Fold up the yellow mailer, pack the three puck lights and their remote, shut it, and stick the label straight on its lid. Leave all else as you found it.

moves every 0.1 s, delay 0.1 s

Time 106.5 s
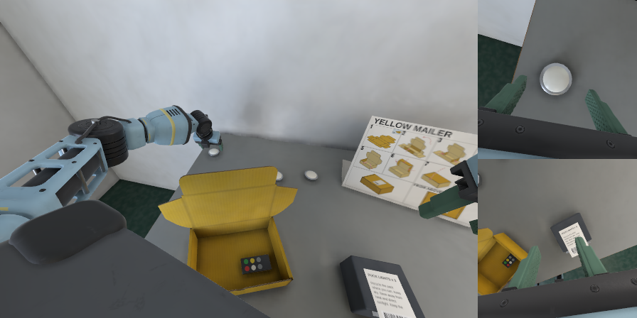C542 R584559280509598519590500457052e629516213 L468627410507591541599500483088e420556327 E526542

L500515504
L500505501
hold
L500500500500500500464
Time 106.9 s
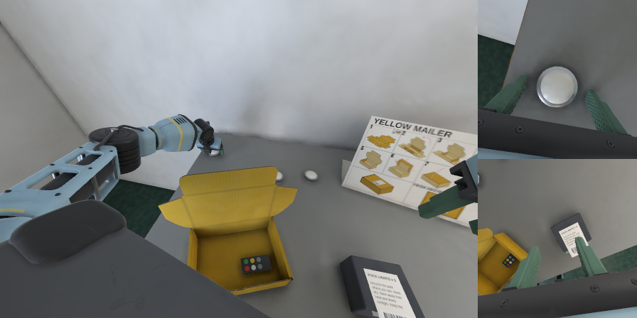C542 R584559280509598519590500457052e629516213 L468635412508591542599500483088e425561327 E526542

hold
hold
hold
hold
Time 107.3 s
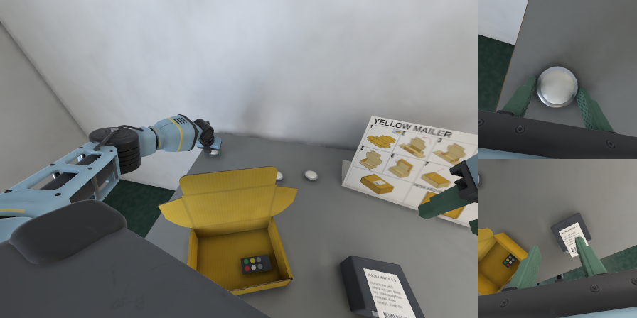C542 R584559280509598519590500457052e629516213 L468635412507591542599500483057e425561327 E526542

hold
L501500500500500500495
hold
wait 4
R499508513502499500504 L500487500
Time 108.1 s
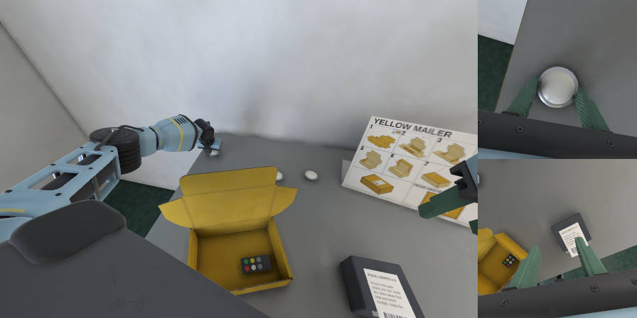C542 R584559280509598519590500457052e629516213 L468635412507591542599500483056e425561327 E526542

R498515527504498499510 L500474500
R498521537505497498500 L501461497499501500500
R497523542505496498506e493507526 L502455490497503501500e484475500
R497527546506495499500e491508528 L504451481497504501500e481472499
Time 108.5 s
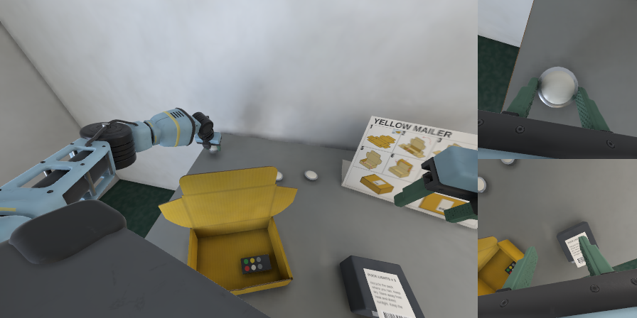C542 R583564290510597523591500459062e627518219 L468625412508591541598500482056e422556327 E526542

R497528549507495498507 L506452473497504501500e478474496
R497529551508495498500 L508454466497504501500e477477494
R497531552508495498507 L510458460496504501500e479480493
R497531552507495498500 L511459457496504501500e482481493
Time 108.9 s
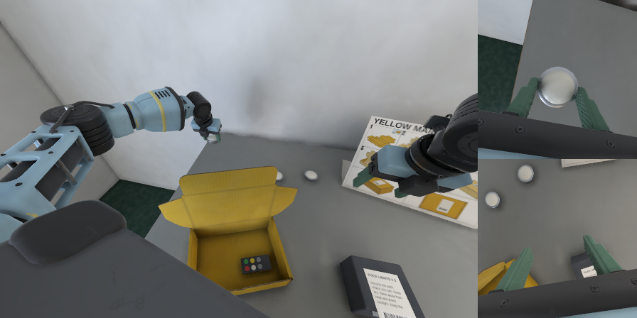C542 R582576311510594532594501466075e623523232 L471605401508592537597501476056e412545326 E526542

R497531551507495498506 L512461454496504501500e485482493
R498531550508495498500 L513464451496504501500
R498531550508495498500 L513465450496504501500
R498532547507495498500 L513468448496504501500
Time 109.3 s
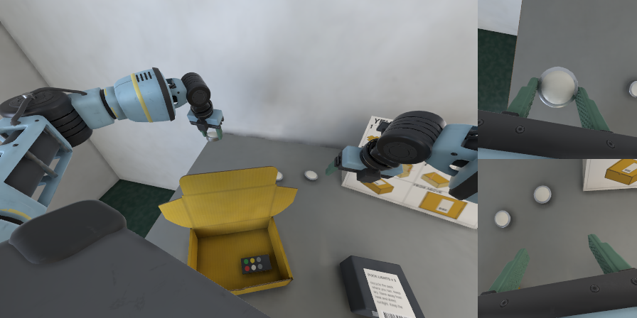C542 R581590333510590542596501473088e616531245 L476588382509594532596501471056e405538323 E526542

R497530544507496498500 L513469448496504501500
R498528540507496498500e479520521 L514471447496504501500e500484498
R499527536506496498500e480519517 L514473447496504501500e503483498
R500526529506497498500e482520515 L513475449496504501500
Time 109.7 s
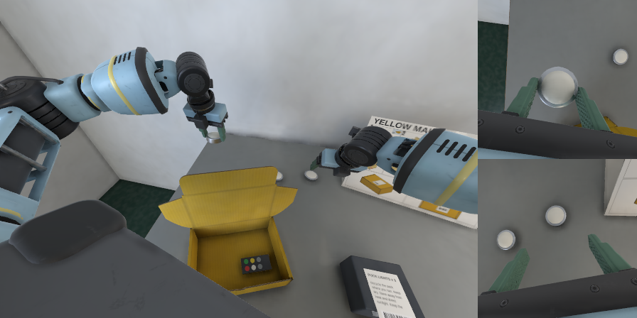C542 R580603352510586551598501480088e607541256 L481574359510596527594500465056e403532321 E526542

R500524523505498499500e485519511 L513478452496504501500
R501514514 L512480455496504501500
R501505505501499500500 L511482459497503501500
L510484463497503501500
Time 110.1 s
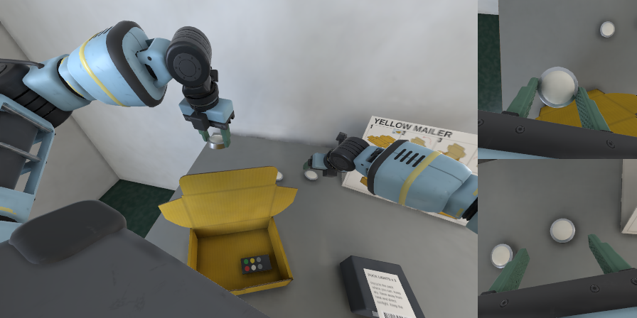C542 R580612361509582556599500483088e600549260 L486564339509597522591500460056e405526321 E526542

L508487468
L505493481498501500500
L502498494499501500500
hold
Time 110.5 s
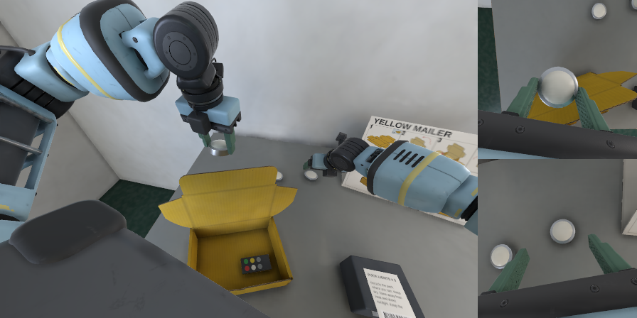C542 R580612362509582556599500484088e600549261 L489559326509598519590500457056e409522321 E526542

hold
R504514507
R508529514
R507540518
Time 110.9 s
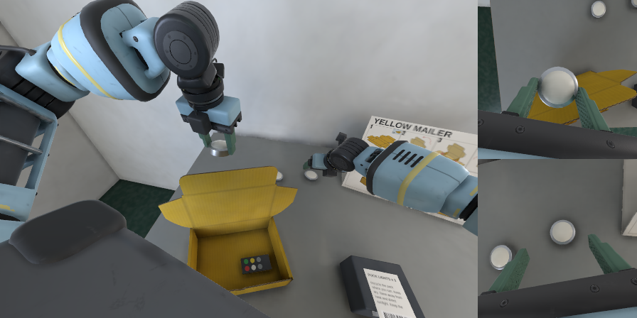C542 R581614363509582557599500484088e599550261 L489559326509598519590500456056e409522321 E526542

R506539519
R504534516
R503526512
R501515507
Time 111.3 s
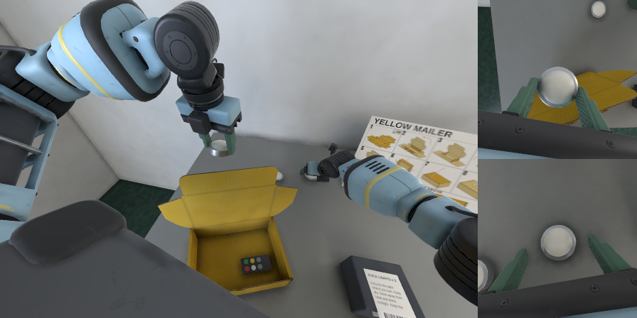C542 R584630370509582556599500484088e587563266 L489559326509598519590500457056e409522321 E526542

hold
hold
R501500500501500500463
R500500500
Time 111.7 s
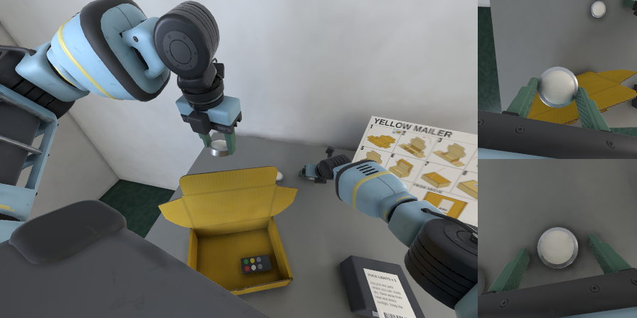C542 R584634372509582556599500484088e581566267 L489559326509598519590500456056e409522321 E526542

hold
hold
hold
hold
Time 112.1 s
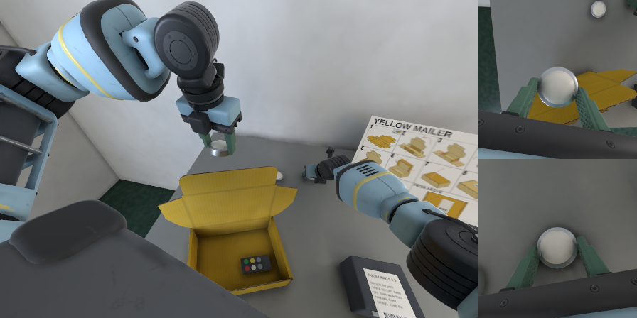C542 R584634372509582557599500484056e582566267 L489559326509598519590500456056e409522321 E526542

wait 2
R500487500
R500474500e514481499
R500462499e518473500
R499457497
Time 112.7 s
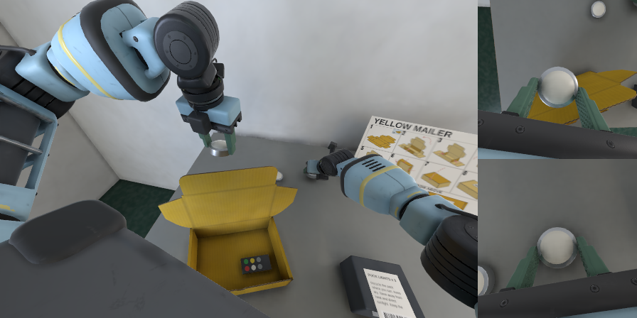C542 R584627372509582557599500484056e585562267 L489559326509598519590500456056e409522321 E526542

R498451496499500500500
R497449495
R494447493498499500500
R492446489497497500500e512466494
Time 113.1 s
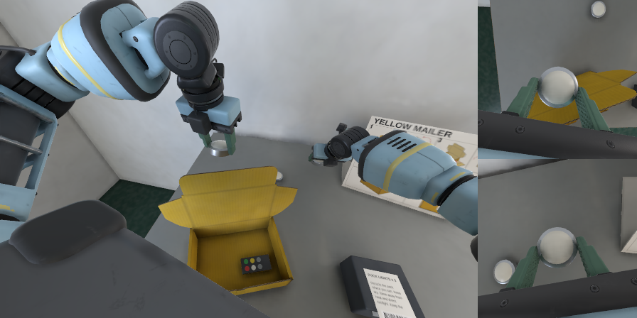C542 R583606370509582556599500484056e593550265 L489559326509598519590500456056e409522321 E526542

R489445485497496500500e512465492
R488445482497497500500e510466491
R484444478496497500500e508467490
R481446474496497500500e507466489
